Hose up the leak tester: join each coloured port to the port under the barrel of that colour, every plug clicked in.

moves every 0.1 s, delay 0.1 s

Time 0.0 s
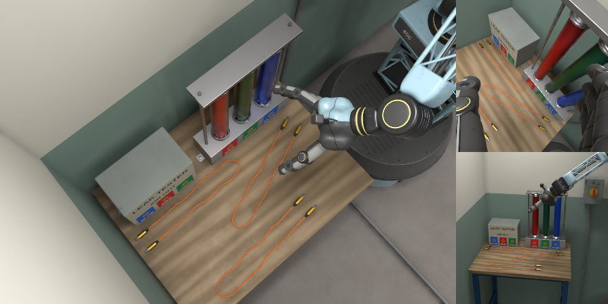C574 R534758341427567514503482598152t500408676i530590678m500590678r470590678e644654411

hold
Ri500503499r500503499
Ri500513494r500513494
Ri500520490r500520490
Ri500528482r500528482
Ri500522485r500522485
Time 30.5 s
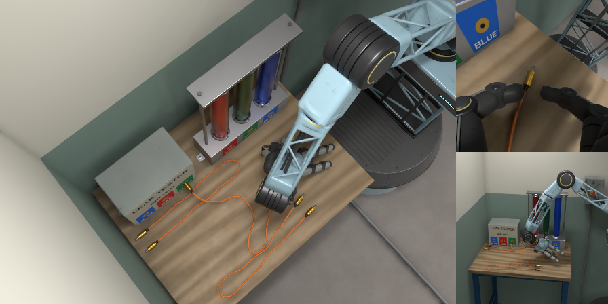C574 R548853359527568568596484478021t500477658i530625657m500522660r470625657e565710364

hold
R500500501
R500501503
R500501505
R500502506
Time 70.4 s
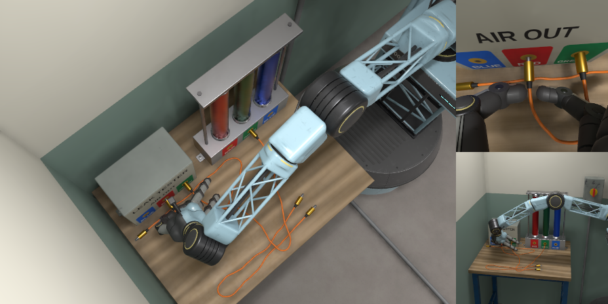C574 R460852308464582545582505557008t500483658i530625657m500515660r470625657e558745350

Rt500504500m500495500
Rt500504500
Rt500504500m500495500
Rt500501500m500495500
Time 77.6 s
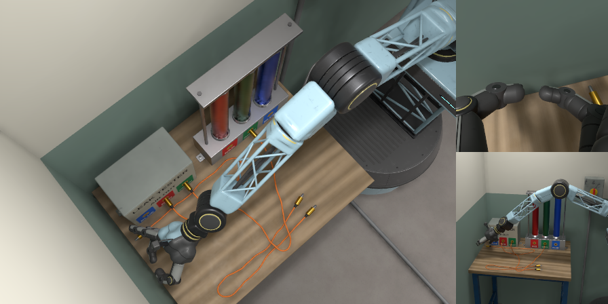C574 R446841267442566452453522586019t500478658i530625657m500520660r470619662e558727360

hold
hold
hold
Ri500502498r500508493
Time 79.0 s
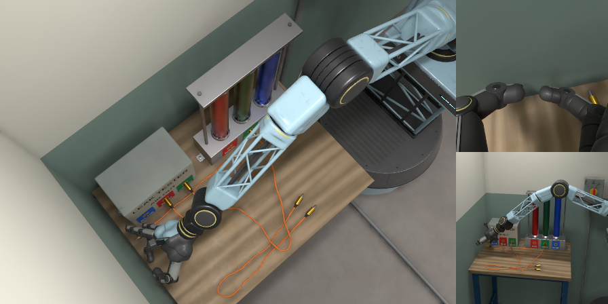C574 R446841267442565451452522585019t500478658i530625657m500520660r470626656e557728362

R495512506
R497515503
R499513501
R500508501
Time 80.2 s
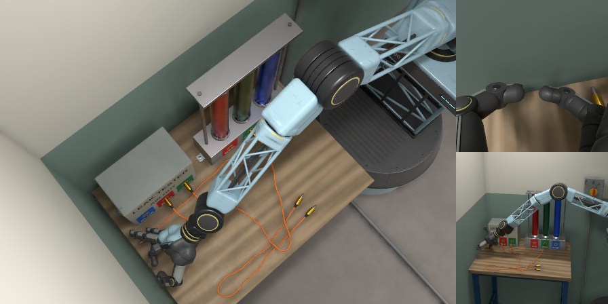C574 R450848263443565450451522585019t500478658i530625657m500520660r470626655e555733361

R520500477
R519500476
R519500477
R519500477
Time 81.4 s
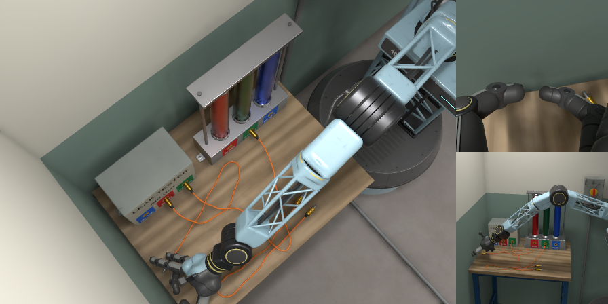C574 R464844247441566454449514585019t500478658i530625657m500520660r470626655e576730338

R498492528510494506500
R497502537510493505500
R495508541509492505500
R496514540508491505500
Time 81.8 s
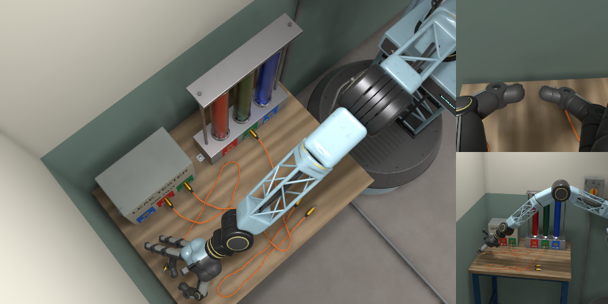C574 R463844261440568457440497580019t500478658i530625657m500520660r470626655e571722348

R493515535506493505500
R492516526505495504500
R494515516504497503500e490506508
R495512511503499502500e496506500
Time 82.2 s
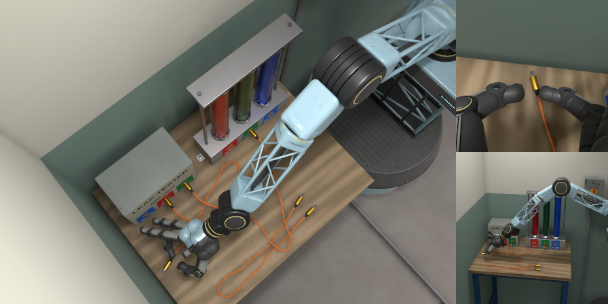C574 R460851273439567458434486574019t500478658i530625657m500520660r470626655e561723359

R497507506502500501500e499504498
Re500502499
hold
hold
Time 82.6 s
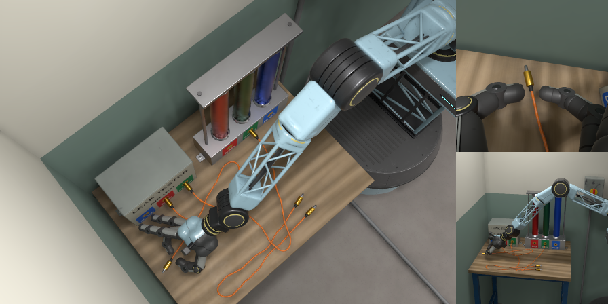C574 R460853274438567459434485574019t500478658i530625657m500520660r470626655e561724358

hold
R499500499
R497501497
R496502497500499500500
R496502497
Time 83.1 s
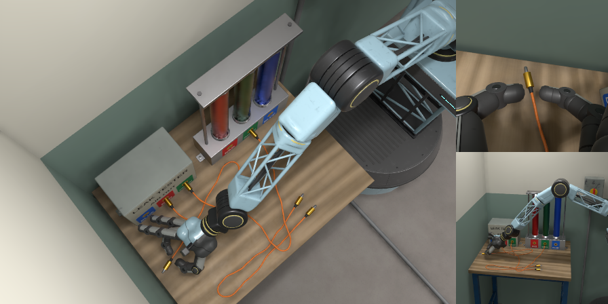C574 R459853273439567459434485573019t500478658i530625657m500520660r470626655e561725358

R495502498
R497503497
R496504497
R496503498
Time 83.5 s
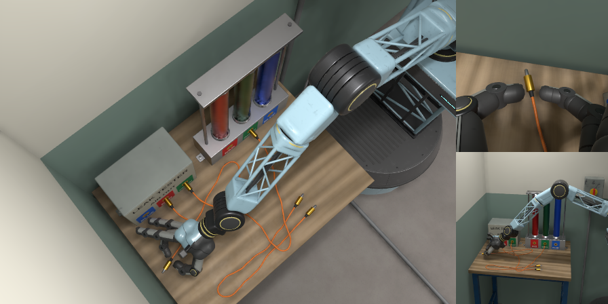C574 R457855272439567459434485573019t500478658i530625657m500520660r470626655e561728356

R497504498
R498505499
R498505499
R498505499
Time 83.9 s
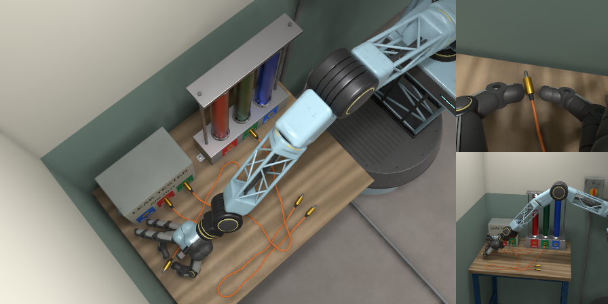C574 R456857271439567459434485573019t500478658i530625657m500520660r470626655e560730356

R499505499
R499505499
R500504500
R500503500
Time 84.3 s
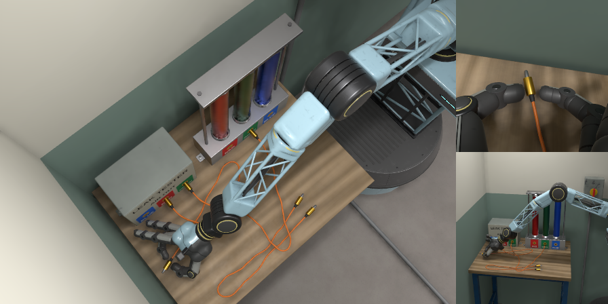C574 R455859271439567459434485573019t500478658i530625657m500520660r470626655e559732355

R500503501
R500503500
hold
R500502500
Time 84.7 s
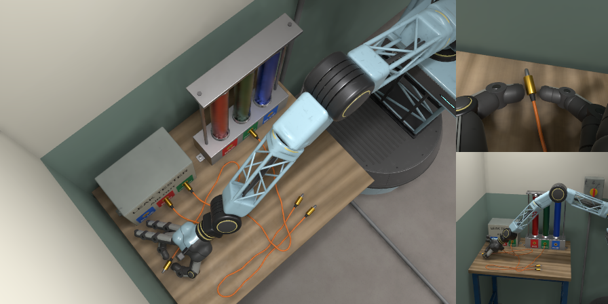C574 R455860271439567459434485573019t500478658i530625657m500520660r470626655e559733355

R500502501
R500503501
R500500500
hold
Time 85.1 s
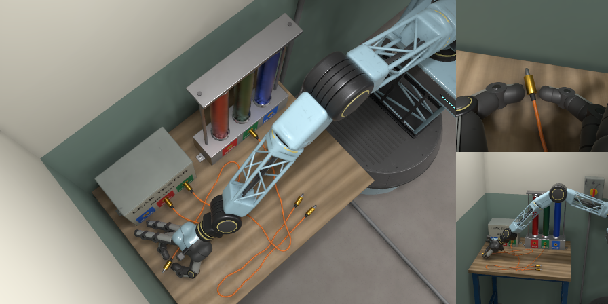C574 R455860271439567459434485573019t500478657i530625657m500520660r470626655e559733356

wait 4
R499501500t500502500i500499500m500498500r500498502
Rt500505500m500495500
Ri500500499
Rm500495500
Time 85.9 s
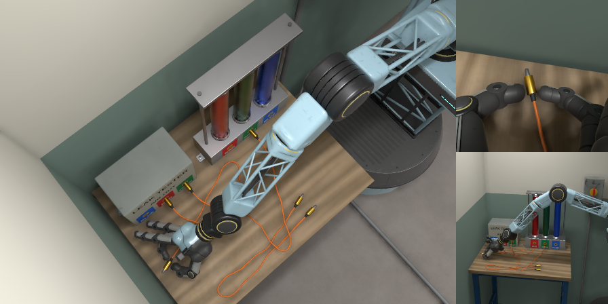C574 R455860271439567459434485573014t500480657i530620661m500517660r470625657e559733355

Rt500503500m500495500
Rt500499500m500499500
Rt500507495i500503497m500487492r500497502
Rt500515490i500499500m500475482r500494505
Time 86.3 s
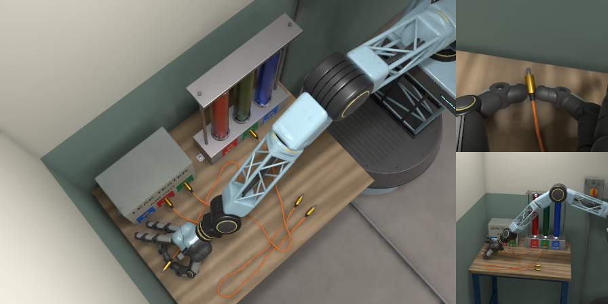C574 R455860271439567459434485573008t500482657i530619662m500513659r470624658e559733355

R500501500t500519488i500496503m500472479r500493506
Rt500520486i500495504m500470477r500492506
Rt500521485i500496503m500469476r500492506
Rt500524483i500497502m500467475r500492506
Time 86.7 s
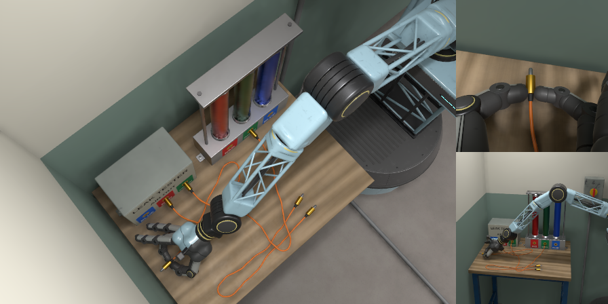C574 R455860271439567459434485573007t500482658i530611668m500513659r470618663e559733355

Ri500508494r500507494
Ri500509493r500515487
Ri500509493r500517484
Ri500510492m500466475r500511490
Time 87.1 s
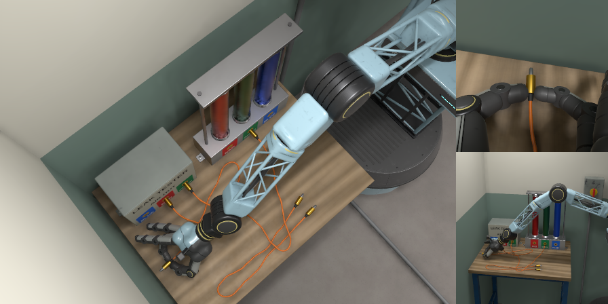C574 R455860271439567459434484573007t500483658i530616665m500513659r470625656e559733355

Ri500510491r500500501
Rr500495505
Rr500494506
hold
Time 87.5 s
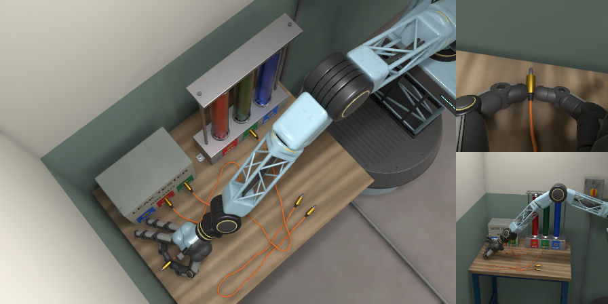C574 R455860271439567459434485573007t500483658i530625656m500513660r470628654e559733356

hold
hold
R507495498499502501500
R516487496498505501500
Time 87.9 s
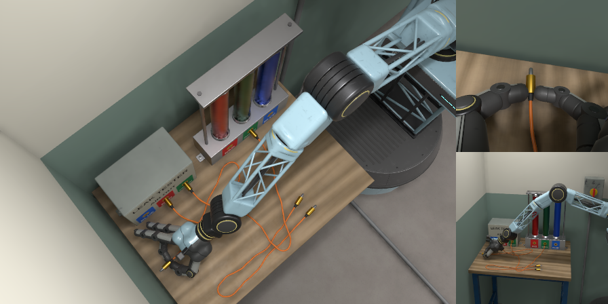C574 R455860271439567459434485574007t500483659i530626655m500513660r470623659e559732355

R526479496498508501500
R532475499497512501500
R535476504497515501500
R535478510497518501500
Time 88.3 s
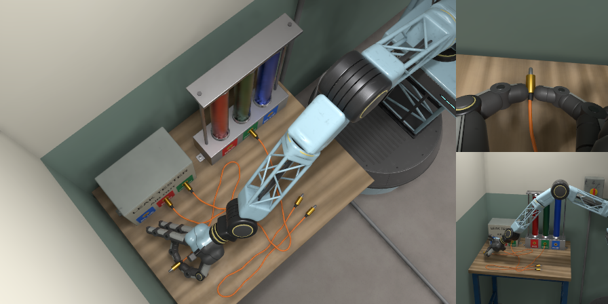C574 R468850271431564466447488584007t500483659i530626655m500513660r470622659e571720349

R534482514498519501500
R532487518499520501500
R529490521499520501500
R527493523499520501500
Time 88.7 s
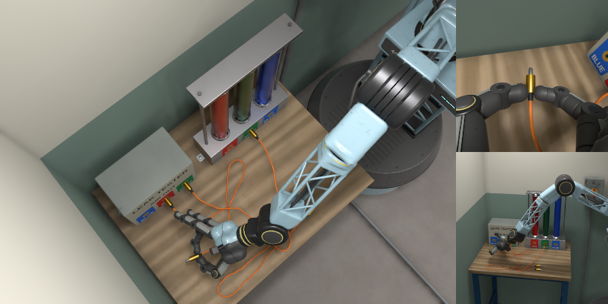C574 R480844278424562482469490595007t500483659i530627655m500513660r470622659e586711342

R525494525499520501500
R525496526499520501500
R524496528499520500500
R523497530499520500500
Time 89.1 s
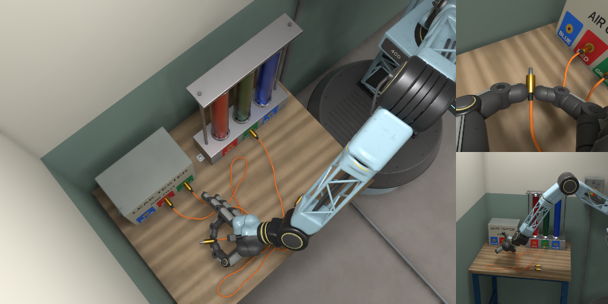C574 R491842289421561502497493600007t500483659i530627655m500513660r470622659e592707340

R521499532499520500500
R521501533499519500500
R520501535499519499500
R519502537499520499500
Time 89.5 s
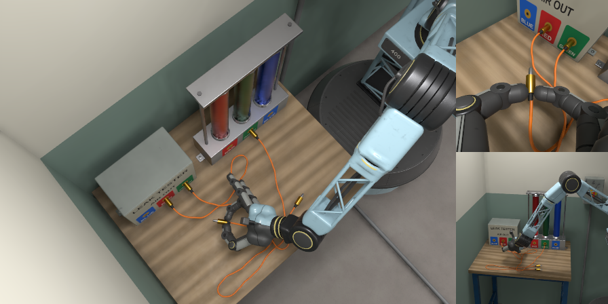C574 R500841303424561522524496597007t500483659i530627655m500513660r470622659e594705341

R517504540498520499500
R517506542498520498500e498497504
R515507544498520498500e495498505
R513507544498519498500
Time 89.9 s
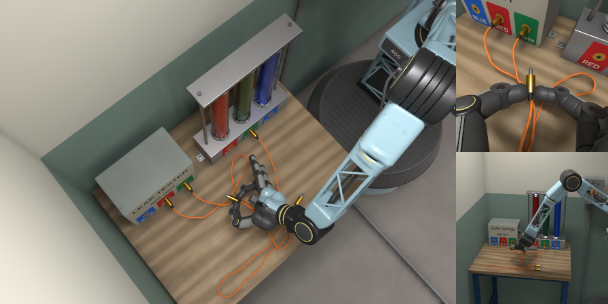C574 R508843323435564542553498585007t500483659i530627655m500513660r470622659e593703343

R509509546498519498500
R506509545498518498500
R502510540498516498500
R498509532498513499500
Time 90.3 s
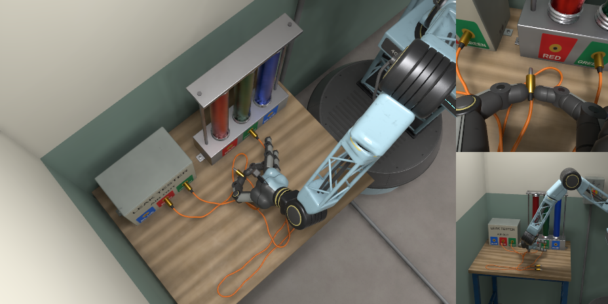C574 R511847340447566553571499571007t500483659i530627655m500513660r470622659e587703347

R496506523498509499500
R496504515499505499500
R497502507
R499501502
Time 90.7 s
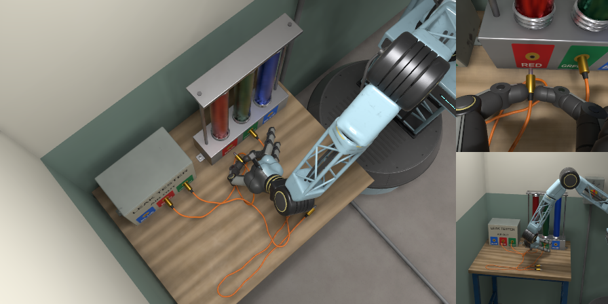C574 R510849349455568557578500562007t500483659i530627655m500513660r470622659e584703350

hold
hold
hold
R499499501
R498499503
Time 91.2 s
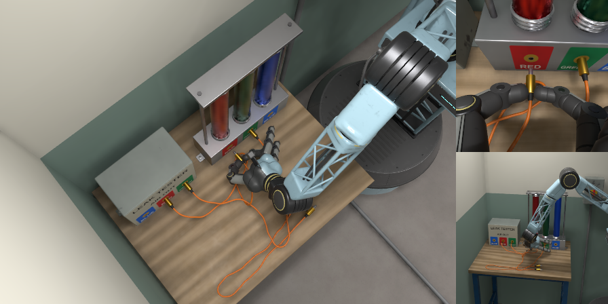C574 R510850349455568557578500562007t500483659i530627655m500513660r470622659e584703350

R497499504499500499500
R497499504
R498498504
R498498503
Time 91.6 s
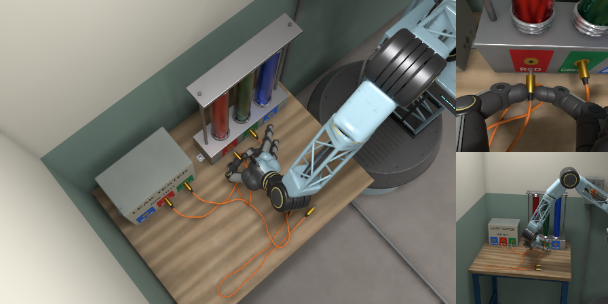C574 R508849350455569557578500562007t500483659i530627655m500513660r470622659e583703352

R497499503
R497500504
R498500504
R498499503
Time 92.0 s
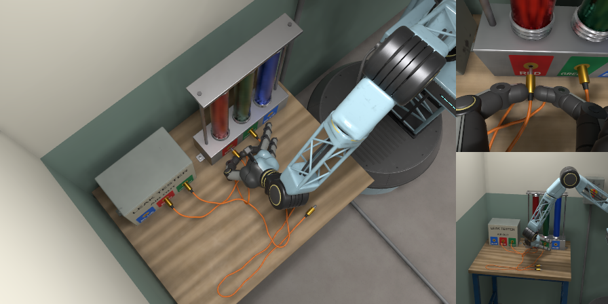C574 R507849352455569557578500562007t500483659i530627655m500513660r470622659e582702352

R497499503
R497500503
R497500504
R497500505
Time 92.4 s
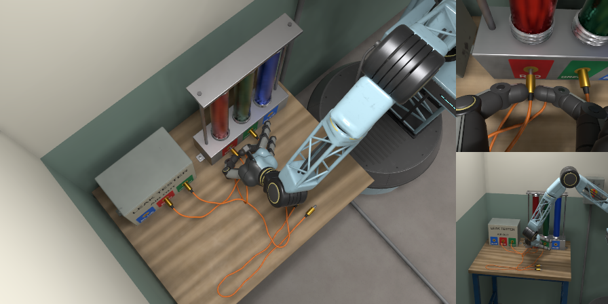C574 R506849353455569557578500562007t500483659i530627655m500513660r470622659e582702353

R496500505
R496500506
R495500507
R495500507
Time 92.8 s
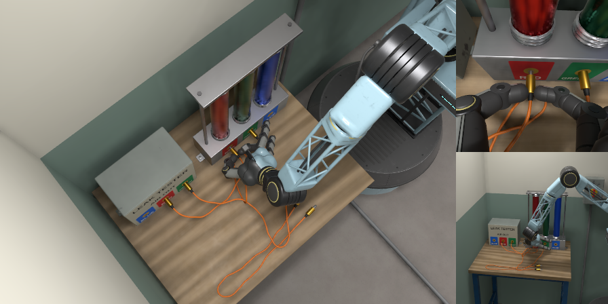C574 R506849353455569556578500562007t500483659i530627655m500513660r470622659e582702353

hold
hold
R498501503t500518487m500473482r500502498
R500502501t500507496m500490495r500501499
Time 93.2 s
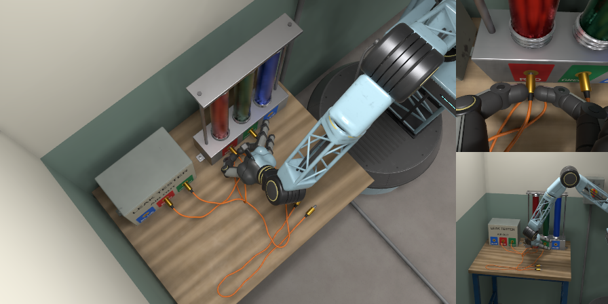C574 R506849354455569556578500562007t500483659i530627655m500513660r470622659e582702353

Rt500499500m500499500r500501500
R500501501m500501500r500501499
R501503499500502500500t500499500
R503505496500505500500t500498500m500502500
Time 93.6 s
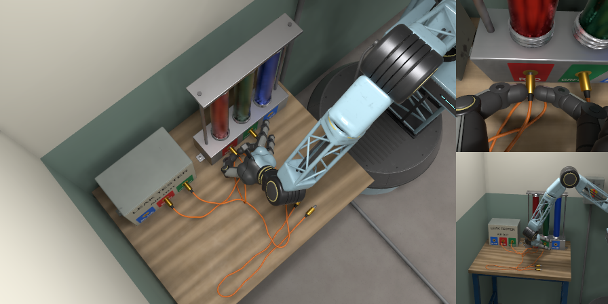C574 R506849354456569557579500561008t500482659i530627655m500513660r470622659e581703353

R505507494500506500500t500496500m500504500r500499501
R505507495500505500500t500495500m500505500r500499501
R503504497m500503500
R501501498t500499500i500499501r500501499
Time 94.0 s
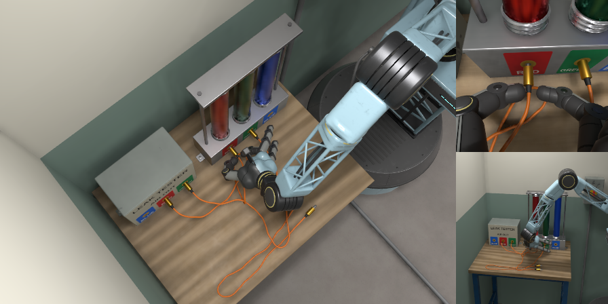C574 R508852352460569560583500556017t500477659i530627655m500518660r470622660e580706351

Rt500502500r500502498
hold
Ri500499501r500502498
R500499499t500502499
R500498498r500501499
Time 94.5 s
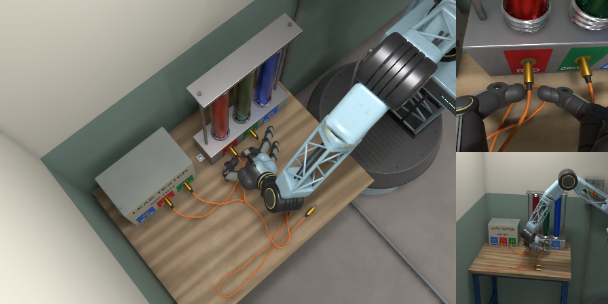C574 R508852351460569560583500556015t500479659i530625656m500518660r470624658e580706351

hold
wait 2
Rt500503500m500496500
Rt500505500m500495500
Rm500495500
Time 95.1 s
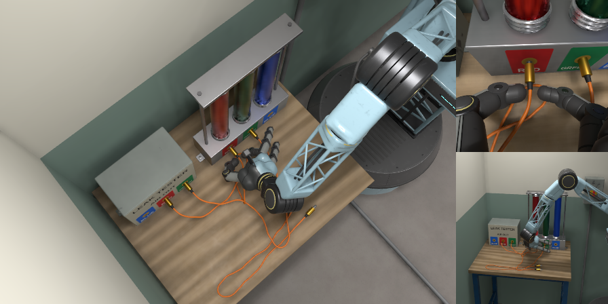C574 R508852351460569560583500556012t500481658i530625656m500516660r470624657e580706351

Rt500504500m500495500
Rt500504500m500495500
Rt500504500m500495500
Rt500499500m500494500
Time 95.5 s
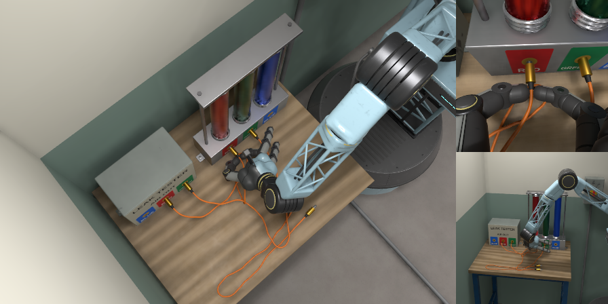C574 R508852351460569560583500556003t500485658i530625656m500511661r470624657e580706351

Rt500506496i500496503m500488493r500497503
Rt500512492i500493506m500481487r500493506
Rt500516490i500493506m500478483
Ri500492506m500477484r500492506
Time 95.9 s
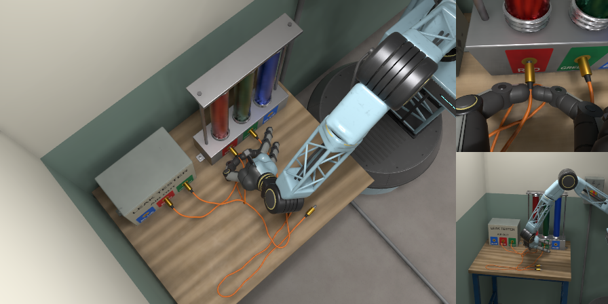C574 R508852351460569560583500556000t500485658i530621660m500509660r470621661e580706351

Ri500492506r500492506
Rt500512493i500492506m500482488r500492506
Rt500511494i500492505m500483489r500492505
Ri500492505r500492505
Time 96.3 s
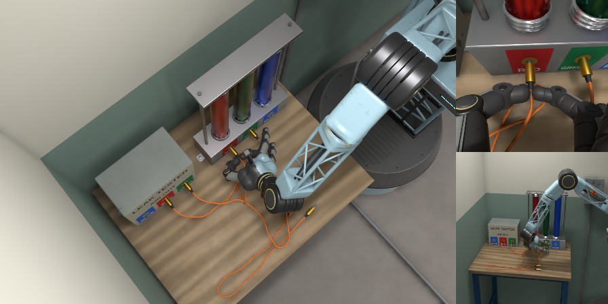C574 R508852351460569560583500556000t500486657i530611668m500509660r470611668e580706351

Ri500492505r500492505
Ri500492505r500492505
R500500501i500492505r500492504
Ri500493504
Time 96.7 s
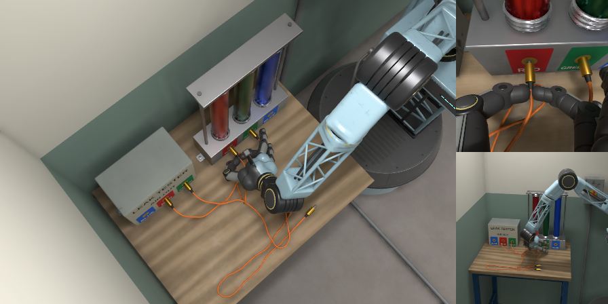C574 R508852351460569560583500556000t500486657i530602673m500509660r470603673e580706351

R499500502t500513493m500481487r500496502
R498500504t500515491i500498501m500477484r500496502
R496500506t500517489m500474481
R495500507500500500500t500519488m500471478
